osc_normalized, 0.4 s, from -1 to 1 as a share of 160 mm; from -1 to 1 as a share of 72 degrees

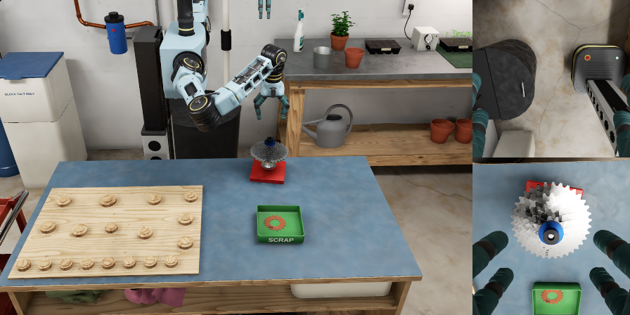R 384 -339 257, 0 0 -100, 100 3 0, 70, tips 19 -43 131, 19 43 131, -19 43 131, -19 -43 131. L 383 422 397, 0 0 -100, 0 -100 0, 112, tips 19 66 131, 19 -66 131, -19 -66 131, -19 66 131. Base. Camera 277 -1733 1031, -1 82 -57, 100 1 0

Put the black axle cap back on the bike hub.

done
